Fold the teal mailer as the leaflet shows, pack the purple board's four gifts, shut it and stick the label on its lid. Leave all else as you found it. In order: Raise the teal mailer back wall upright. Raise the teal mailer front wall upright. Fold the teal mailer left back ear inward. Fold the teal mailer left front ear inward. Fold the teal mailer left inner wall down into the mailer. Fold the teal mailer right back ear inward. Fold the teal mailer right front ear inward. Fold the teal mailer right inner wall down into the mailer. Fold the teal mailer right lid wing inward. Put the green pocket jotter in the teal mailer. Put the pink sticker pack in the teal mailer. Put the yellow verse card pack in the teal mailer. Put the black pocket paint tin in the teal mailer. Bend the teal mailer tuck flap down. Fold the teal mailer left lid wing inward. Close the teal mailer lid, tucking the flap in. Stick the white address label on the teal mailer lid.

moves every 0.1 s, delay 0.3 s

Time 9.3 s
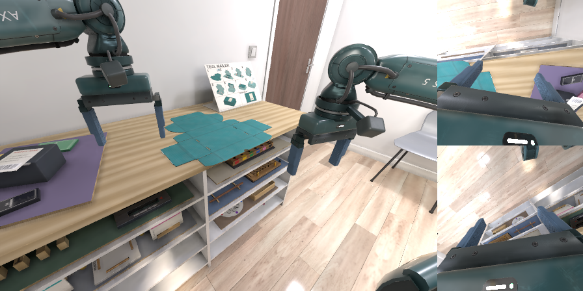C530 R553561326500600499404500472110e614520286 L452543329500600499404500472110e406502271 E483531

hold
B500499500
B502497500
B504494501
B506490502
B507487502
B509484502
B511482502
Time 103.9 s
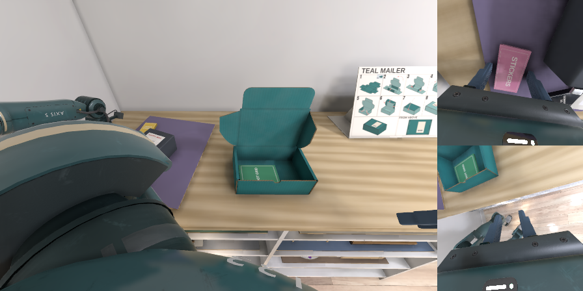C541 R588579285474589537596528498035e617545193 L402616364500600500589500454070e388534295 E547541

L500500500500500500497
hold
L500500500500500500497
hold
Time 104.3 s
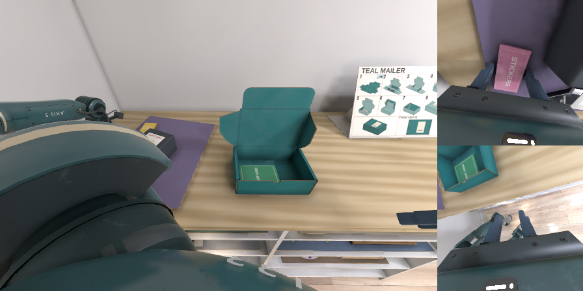C541 R588579285474589537596528498035e617545193 L402616364500600500589500454064e388534295 E547541

L500500500500500500497
hold
L500500500500500500497
hold
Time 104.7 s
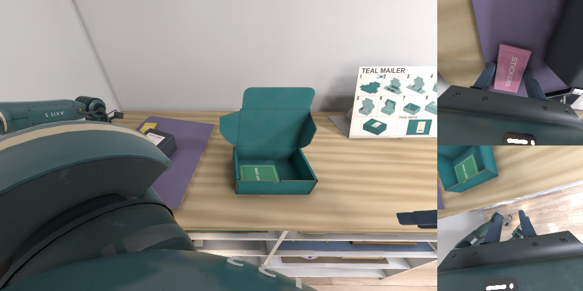C541 R588579285474589537596528498035e617545193 L402616364500600500589500454058e388533295 E547541

L500500500500500500497
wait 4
L500490500
L500477500e499496495
L500463500e498494490
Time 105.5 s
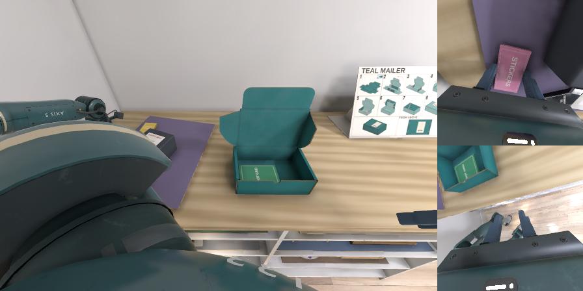C541 R588579285474589537596528498035e617545193 L402616364500600500589500454054e388533295 E547541

L501452500e499491492
L504448499e499490491
L510451497499501500500e500491495
L523462491499506500500e500494496
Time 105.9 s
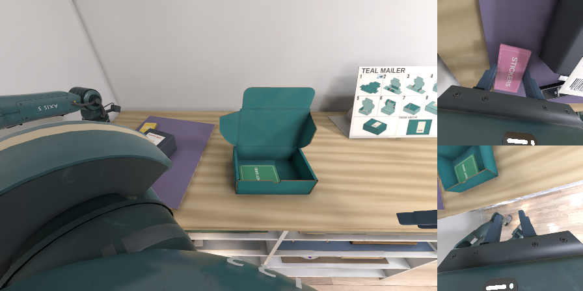C541 R588579285474589537596528498035e617545193 L402604364500600501589501454054e387531291 E547541

L537474487500511500500
L546488484500514500500
L549499482499515500500
L551503482499516499500e501503508
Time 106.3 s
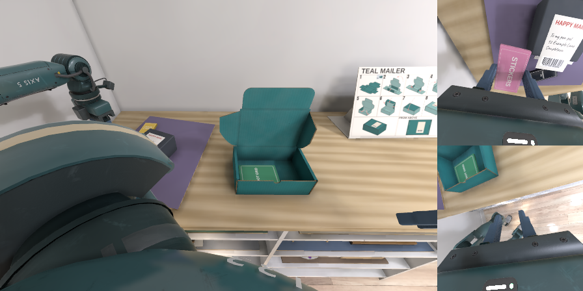C541 R588579285474589537596528498035e617545193 L407586362500600500587500450054e387528289 E547541

L551503483500516499500e503505514
L551503484500516499500e504503518
L552503484500516499500e507505525
L553502486500516499500
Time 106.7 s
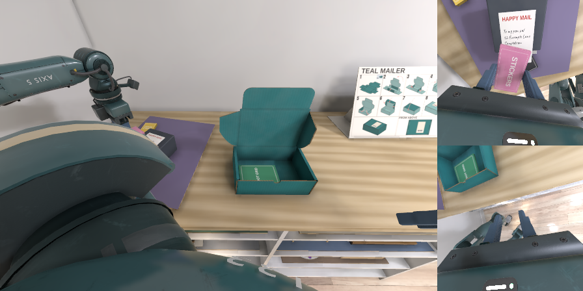C541 R588579285474589537596528498035e617545193 L430583353500600500571500430054e388528292 E547541

L552502487499516500500
L553503488499516500500
L553503490500515499500
L553502492500515499500
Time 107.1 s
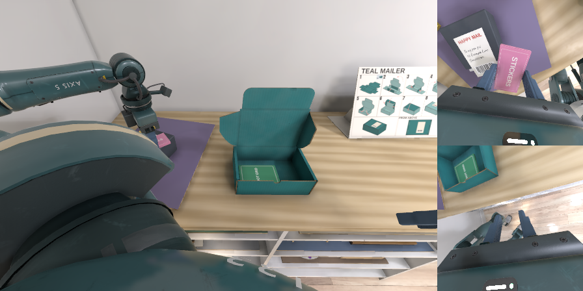C541 R588579285474589537596528498035e617545193 L453584346500600501552501415054e392530306 E547541

L553502493499515499500
L553503495499516499500
L553502496500516500500
L554502497500516500500
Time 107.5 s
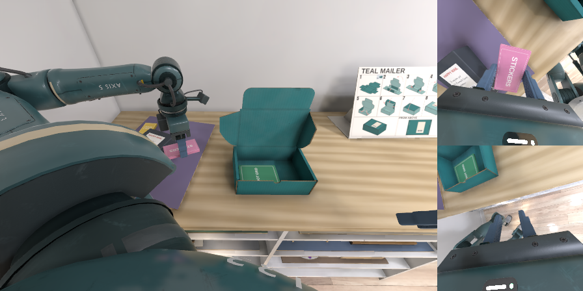C541 R588579285474589537596528498035e617545193 L473585342500600500533500406054e401534321 E547541

L554502499500514499500
L553502501500510499500e554513525
L553502501500506500500e554508521
L553502502
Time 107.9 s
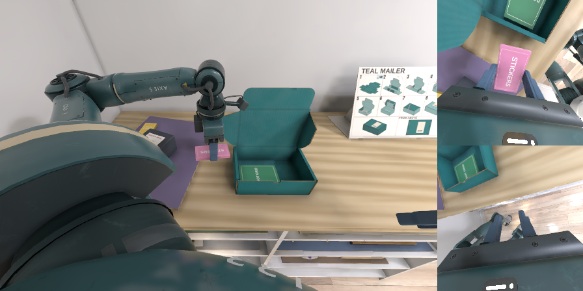C541 R588579285474589537596528498035e617545193 L499586340499600500506500400054e428544343 E547541

L552503503
L546513503
L536523502
L520518501
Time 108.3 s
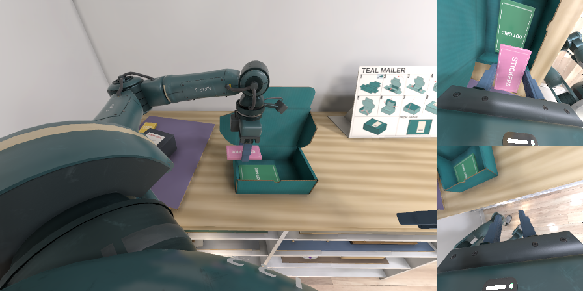C541 R588578285474589537596528498035e617545193 L523586341499600500499500400054e453546350 E547541

L506507500500500499500
hold
hold
hold
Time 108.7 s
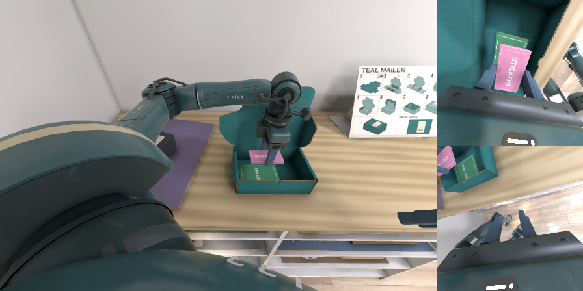C541 R588578285474589537596528498035e617545193 L535593341499600500499500400054e462550351 E547541

hold
L500518500
L500536500500499500500
L500543500
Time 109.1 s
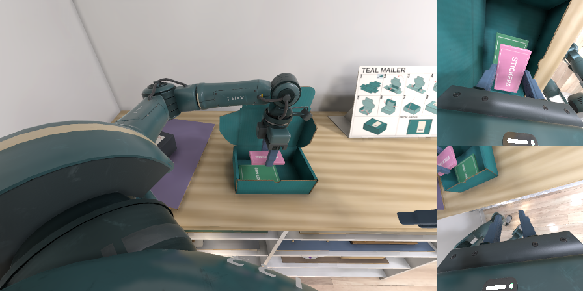C541 R588578285474589537596528498035e617545193 L535593341500600500499500400054e462550351 E547541

L500540500
L500530499
L500517499500500500509
L500506500
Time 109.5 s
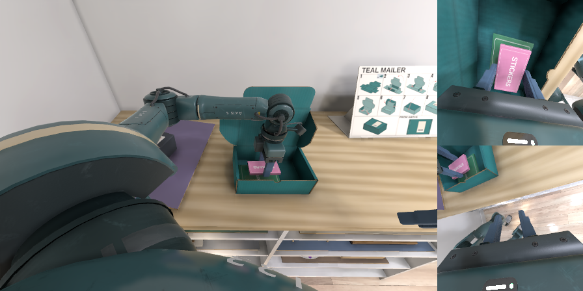C541 R588578285474589537596528498035e617545193 L536609341500600500500500400054e461556350 E547541

hold
hold
L500500500
hold
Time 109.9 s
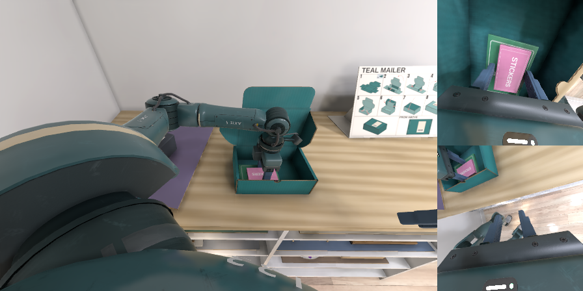C541 R588578285474589537596528498035e617545193 L536614341500600500500500400063e461558349 E547541

hold
L500477500
L500453500
L497444500
L490449500500500500514
L474460499
L458473497
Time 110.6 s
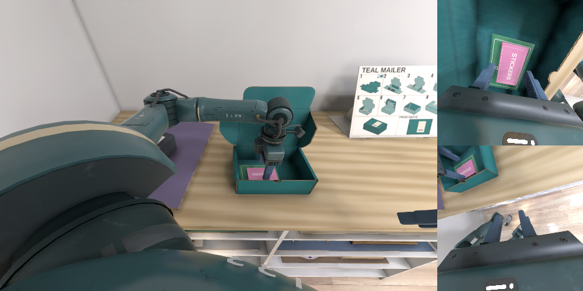C541 R588578285474589537596528498035e617545193 L535601341500600500500500400063e461552350 E547541

L449487496
L447496497
L446500499
L445500501500499501500
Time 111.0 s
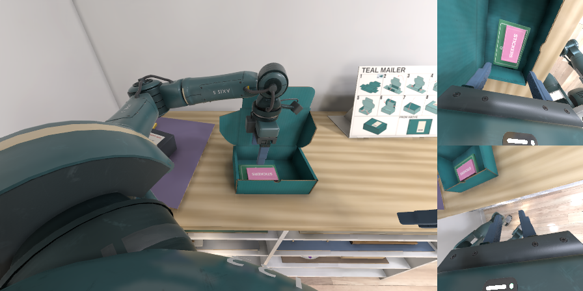C541 R588578285474589537596529498035e617545193 L522586340500600500500500400077e446546349 E547541

L445499504501493500500
L445498508501486499500
L446498513501481499500
L447498517501479499500
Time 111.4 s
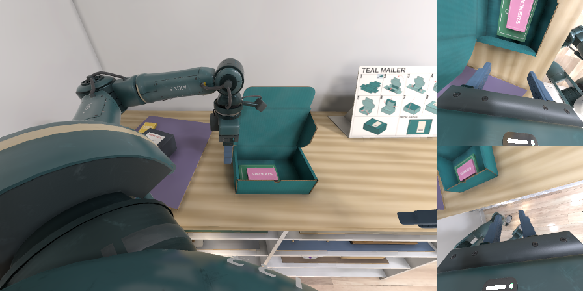C541 R588578285474589537596529498035e617545193 L498585340500600501502501400077e420541339 E547541

L450498522501478499500
L451498526502478499500e475488464
L453498530502478499500e481493470
L456498534502478498500e488494478
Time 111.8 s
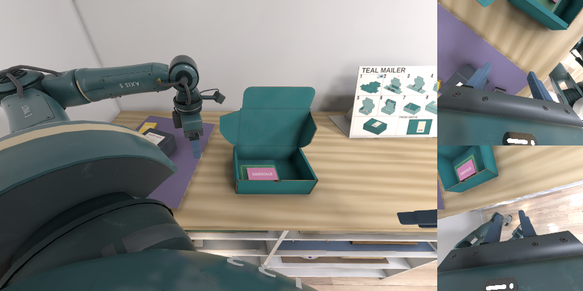C541 R588578285474589537596529498035e617545193 L475584347502600502530502405077e400532320 E547541

L459498537502478499500e493497487
L462498539502478499500
L465498542502478499500
L466498544502478499500
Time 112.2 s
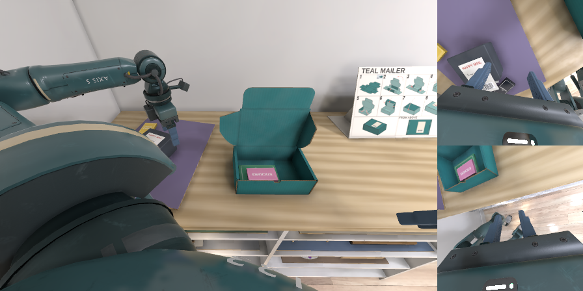C541 R588579285474589537596529498035e617545193 L455584361504600506561502420077e394530310 E547541

L468498544502478498500
L469498544502478498500
L469500545502478499500e511509519
L469504544502479499500
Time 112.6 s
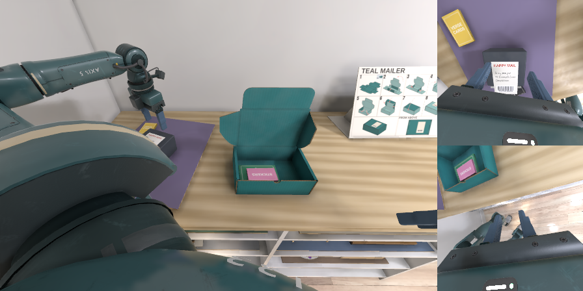C541 R588579285474589537596528498035e617545193 L442583377503600509581502442077e395530312 E547541

L470513542502480499500
L473523538502483499500
L479535531502490500500
L484540524
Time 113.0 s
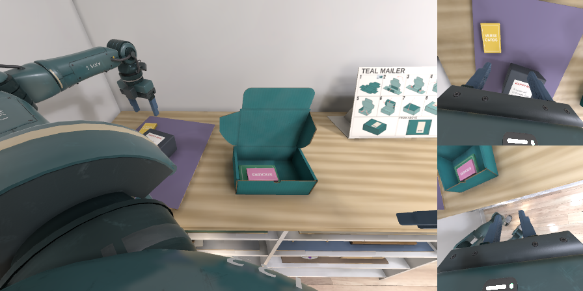C541 R588579285474589537596528498035e617545193 L427584396503599512596500472077e400533319 E547541

L492527514
L499509505
hold
hold
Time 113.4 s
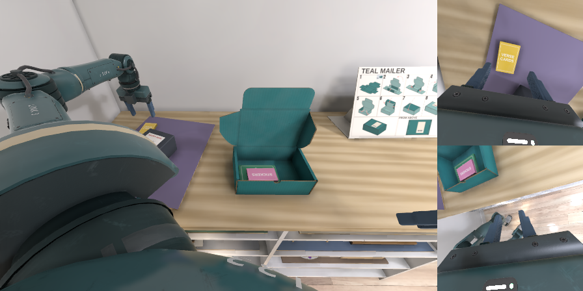C541 R588579285474589537596528498035e617545193 L417599411502599514599500489077e408537329 E547541

hold
hold
hold
L501501500
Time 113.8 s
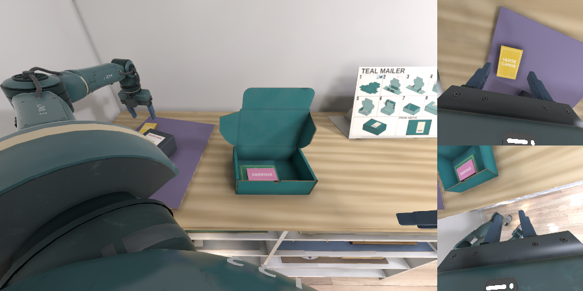C541 R588579285474589537596528498035e617545193 L417600412501599514599500488077e408537329 E547541

hold
L501500500
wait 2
L499519499500499500504
L497536499
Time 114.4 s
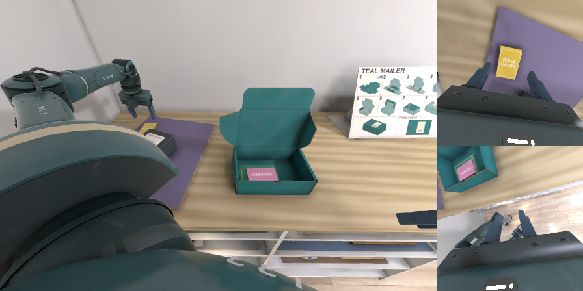C541 R588579285474589537596528498035e617545193 L417600412501599514599500488077e408537329 E547541

L498536500500499500500
L499526500
L500516500
L500508500
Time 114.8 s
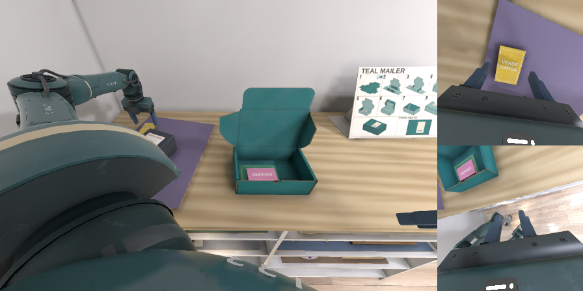C541 R588579285474589537596528498035e617545193 L416610411501599514599500489081e409538330 E547541

L500503500
L500501500
hold
L499500500499500500497
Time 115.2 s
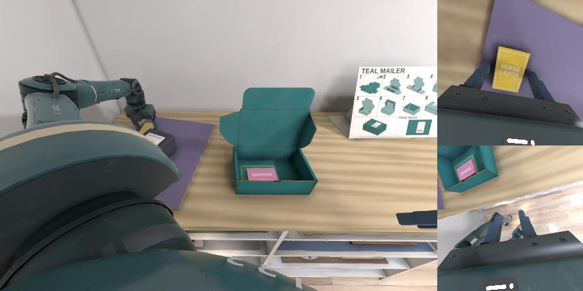C541 R588579285474589537596528498035e617545193 L416616412501599514599500490081e411539332 E547541

hold
L500500500500500500497
hold
L500500500500500500497
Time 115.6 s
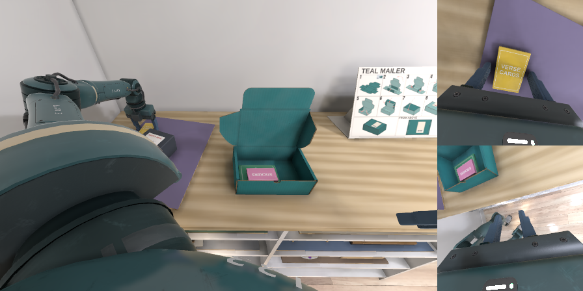C541 R588579285474589537596528498035e617545193 L416616412501599513599500490078e411540332 E547541

hold
L501500500500500500497
hold
L500500500500500500497
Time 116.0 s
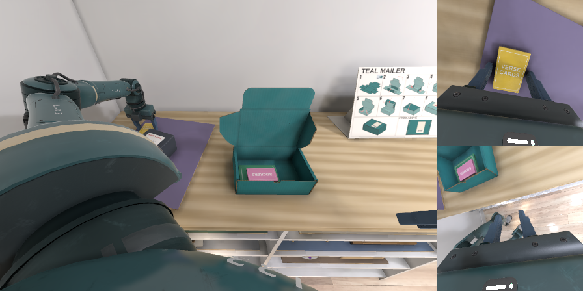C541 R588579285474589537596528498035e617545193 L416616412501599514599500490072e411540332 E547541

hold
L500500500500500500497
hold
L500500500500500500497
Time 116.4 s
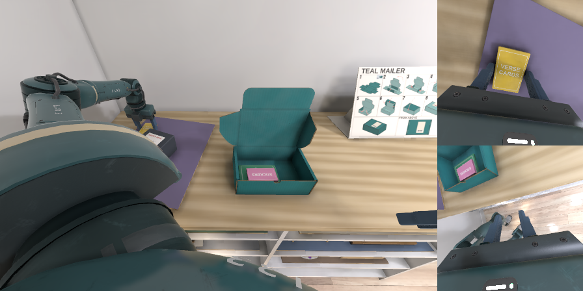C541 R588579285474589537596528498035e617545193 L416616412501599514599500490066e411540332 E547541

hold
L500500500500500500497
hold
L500500500500500500497
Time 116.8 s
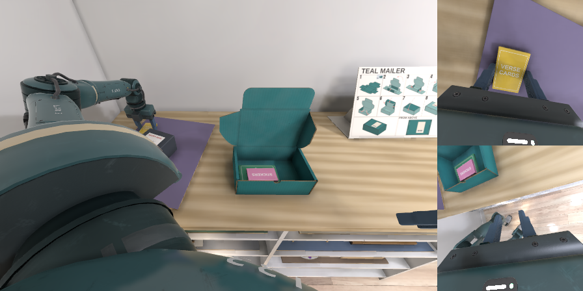C541 R588579285474589537596528498035e617545193 L416616412501599514599500490060e411540332 E547541

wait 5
L499500500
hold
hold
hold
L500489499
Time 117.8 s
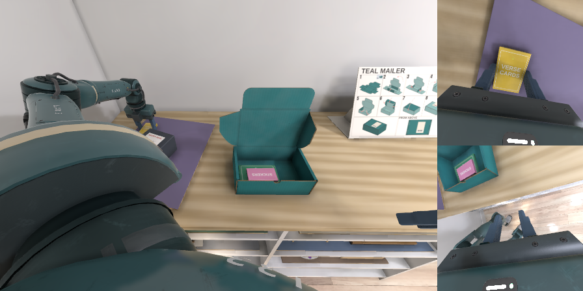C541 R588579285474589537596528498035e617545193 L416616412501599514599500490058e411540332 E547541

L500477499
L503463496
L507454492
L510452487
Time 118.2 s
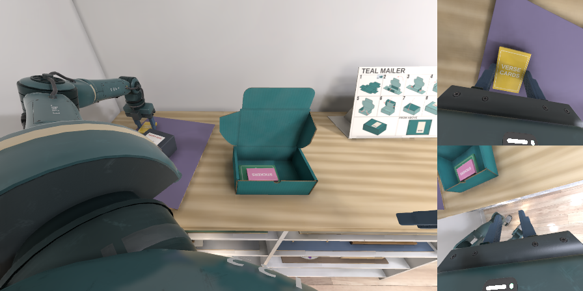C541 R588579285474589537596528498035e617545193 L416613411501599514599500490058e410539331 E547541

L513455483e486495484
L519462475500506500500
L524472468500512499500
L528485463500516500500
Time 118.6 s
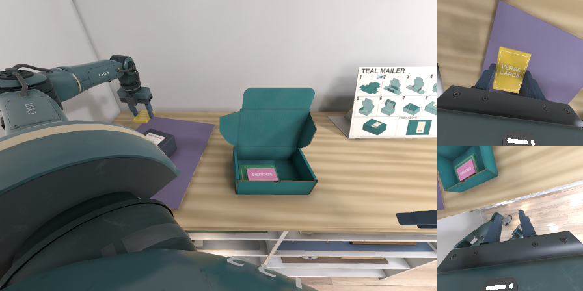C541 R588579285474589537596528498035e617545193 L420591406501599514599501489058e404535325 E547541

L531495460499519500500
L532500458499520500500
L531502459499520499500e490498482
L532503459499520499500
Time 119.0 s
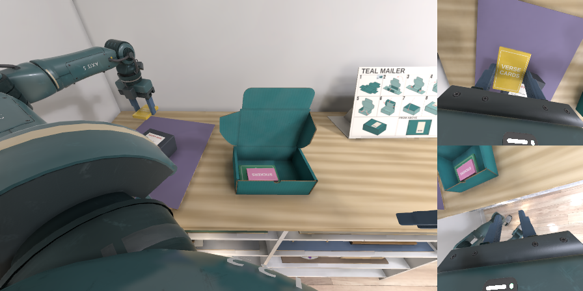C541 R588579285474589537596528498035e617545193 L432583390504599514594501467058e397531315 E547541

L533504459499520500500
L533504459499520500500
L535503461499520499500
L537502464499520499500e501505503
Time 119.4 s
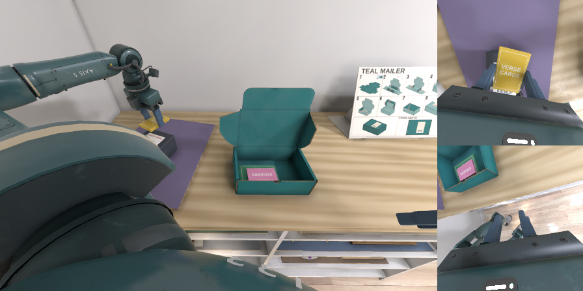C541 R588579285474589537596528498035e617545193 L445584372507599512580501441058e393530307 E547541

L540503466499520500500
L543503469499520500500
L544503472499520500500
L546502476499520499500
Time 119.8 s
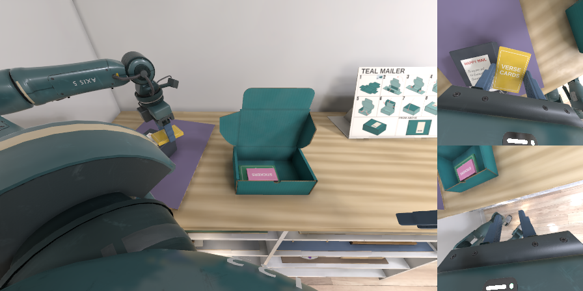C541 R588579285474589537596528498035e617545193 L461585355511599509559501419058e393531308 E547541

L549502479499520499500
L549502484499519500500
L551502487500519500500
L552502492500519499500
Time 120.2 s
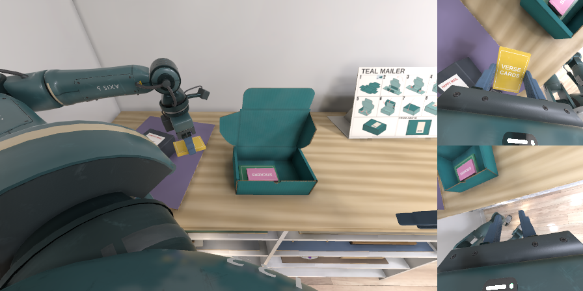C541 R588579285474589537596528498035e617545193 L481586344513599505532500405058e401534322 E547541

L552502495499518499500
L552502499500511499500
L552502501500504499500
L551502502e552509521
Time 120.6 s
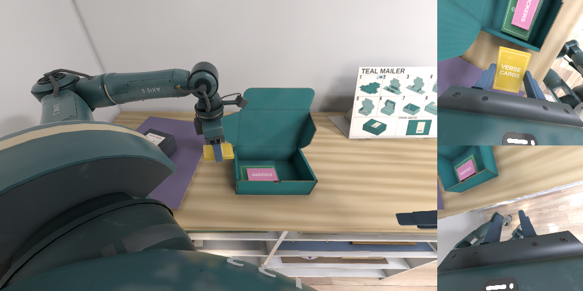C541 R588579285474589537596528498035e617545193 L503586340513599500504500400058e421542340 E547541

L550503503
L544512503
L535522502
L520518501
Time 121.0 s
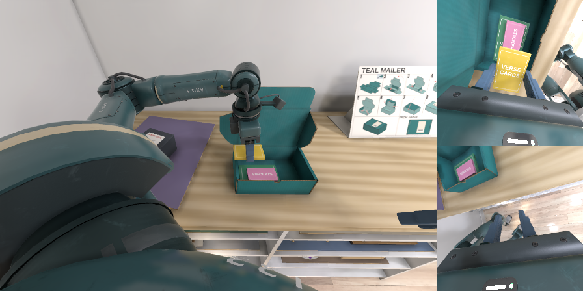C541 R588578285474589537596528498035e617544193 L523586340514599500500500400058e439545348 E547541

hold
hold
hold
L500515500
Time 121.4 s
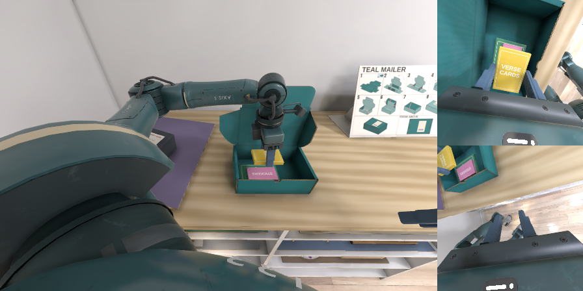C541 R588578285474589537596528498035e617545193 L536593341514599500500500400058e454548350 E547541

L500530500
L499535500
L499533500
L499526500
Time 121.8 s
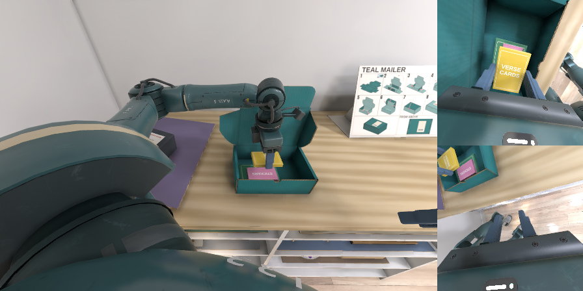C541 R588578285474589537596528498035e617545193 L536599341514599500500500400058e453551350 E547541

L500516500500500500509
L500507500
hold
hold
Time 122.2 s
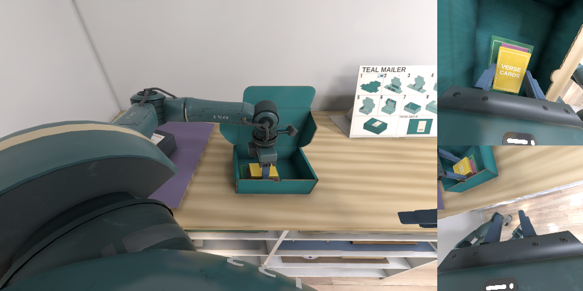C541 R588578285474589537596528498035e617545193 L535610341514599500500500400063e453555349 E547541

L500500500
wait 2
L500478500
L499456500
L495449500
L488453499500500500497
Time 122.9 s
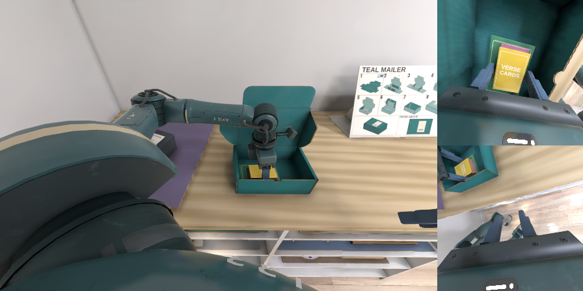C541 R588578285474589537596528498035e617545193 L535610341514599500500500400067e453554349 E547541

L473466498
L459479497500500501497
L451490497
L450496497
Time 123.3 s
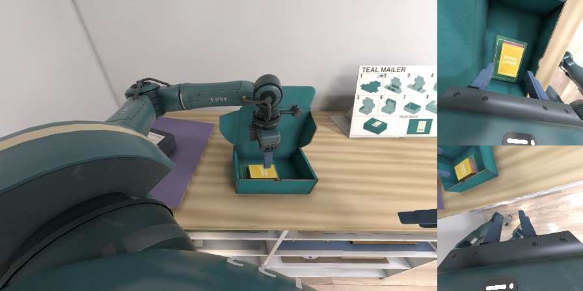C541 R588578285474589537596529498035e617545193 L531589341515599500500500400064e447547350 E547541

L450499497
L449500497500500501500
L448499497500499502500
L449498497500499503500
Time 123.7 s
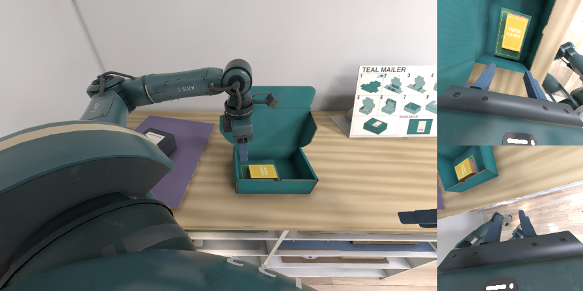C541 R588578285474589537596529498035e617545193 L513585340514599500500500400061e431544345 E547541

L448498497499499504500
L449499497499499504500e462487457
L448498498500498503500e465492452
L448498498500498503500e469492449
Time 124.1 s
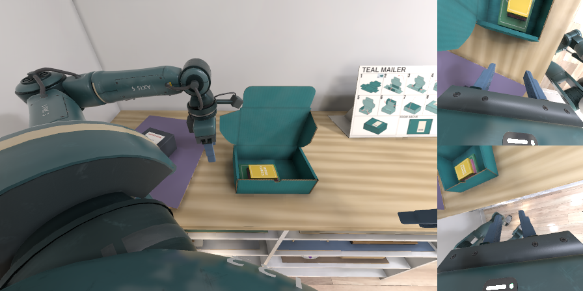C541 R588578285474589537596529498035e617545193 L488584338512599500501500400061e405535326 E547541

L449498498500499503500
L449497498500499504500
L449497499500499504500
L449497499499499503500
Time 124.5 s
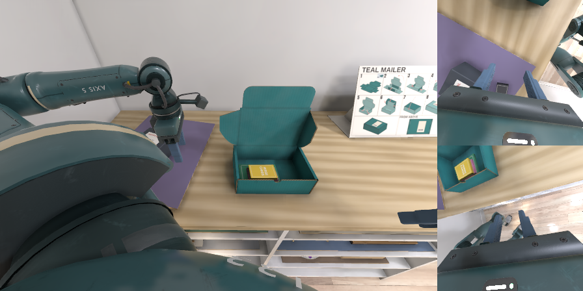C541 R588578285474589537596529498035e617545193 L468584338508600500504500400061e394532309 E547541

L448497499499499503500e492501457
L449499499500499503500
L453510500500498503500
L459522500500498503500
